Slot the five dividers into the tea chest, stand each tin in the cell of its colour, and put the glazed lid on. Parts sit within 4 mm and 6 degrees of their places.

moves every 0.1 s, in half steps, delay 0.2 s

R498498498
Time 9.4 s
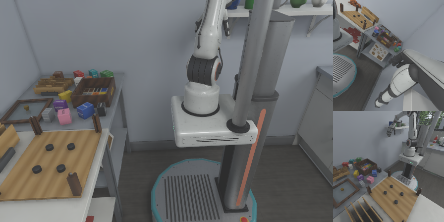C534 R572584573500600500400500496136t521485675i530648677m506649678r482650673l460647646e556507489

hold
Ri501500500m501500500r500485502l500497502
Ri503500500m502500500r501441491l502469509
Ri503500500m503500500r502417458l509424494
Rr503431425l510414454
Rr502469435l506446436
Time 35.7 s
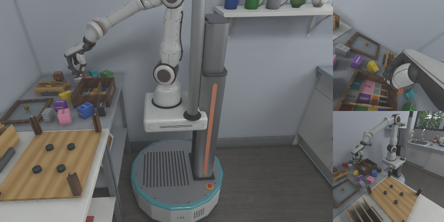C534 R382627540492600504402492516000t521562674i533573677m508573676r486559583l469557576e515528515

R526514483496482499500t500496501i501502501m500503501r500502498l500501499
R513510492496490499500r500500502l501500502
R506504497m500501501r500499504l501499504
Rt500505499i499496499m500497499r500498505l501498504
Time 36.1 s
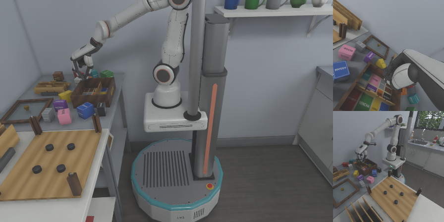C534 R391630534492600502400492497000t521560674i534575678m509575677r486561579l469559572e521529513

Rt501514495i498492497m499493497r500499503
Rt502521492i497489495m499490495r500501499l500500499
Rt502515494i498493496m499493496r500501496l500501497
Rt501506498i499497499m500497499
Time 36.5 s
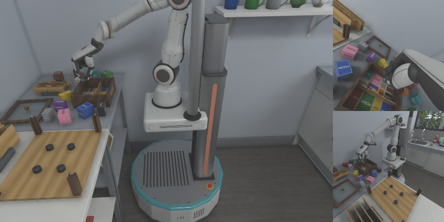C534 R392630534493600501400493495000t521560675i534574678m509575677r486559584l469557576e521529512

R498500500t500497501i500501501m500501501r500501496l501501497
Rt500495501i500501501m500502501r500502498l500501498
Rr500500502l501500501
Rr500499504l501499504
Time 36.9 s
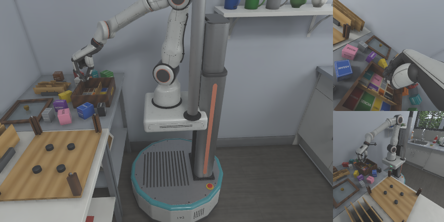C534 R392630534493600501400493496000t521561674i534574678m508574677r486560580l469558573e520529513

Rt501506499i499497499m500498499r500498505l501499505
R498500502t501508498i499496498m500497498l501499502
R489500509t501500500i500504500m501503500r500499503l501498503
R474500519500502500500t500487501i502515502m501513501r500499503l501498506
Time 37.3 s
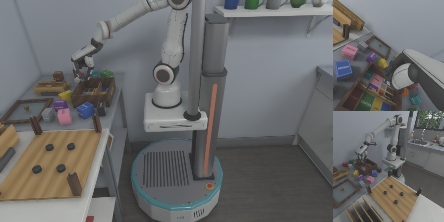C534 R391630534493600501400493496000t521558675i534574678m508575678r486560582l469558575e520529513

R452500532500504498500t500481502i502516501m501512500r500496506l500499505
R431498543500506498500t500483502i500513500m500513501r500497505l500500504
R412498555502506498500r500499504l500500503
R397498565502508500500t500497500
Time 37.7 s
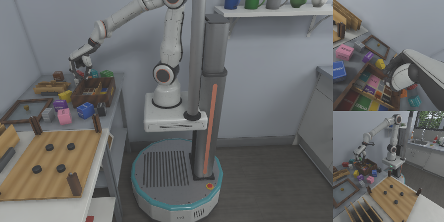C534 R386630538494600501400494497015t521549676i535586679m509585677r486557588l470555581e513527515

R394500570500508500500r500501502
R392498570500508500500
R392496568502508500500r499501502
R394502568502510502500
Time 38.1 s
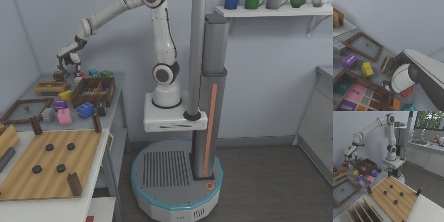C534 R365631551497600501400497502030t521541677i534592678m509592678r486556592l469555584e490528522

R394520568500510502500
R397542565500508502500
R411572558502508502500
R431584543
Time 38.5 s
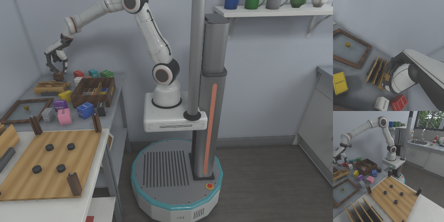C534 R342633567499600500400499509030t521541677i534592678m509592678r486557594l469556584e467536532

R455570528502504504500
R474540517
R491514507
hold
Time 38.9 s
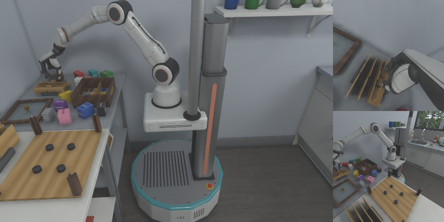C534 R326649577501600500401501512030t521541677i534592678m509592678r486557594l469556584e449549540

hold
hold
hold
R502496498
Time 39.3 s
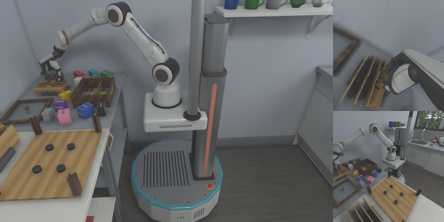C534 R324651578499600501401499513030t521541677i534592678m509592678r486557594l469556584e448551541

hold
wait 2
R502500500
R502504500
R504508499
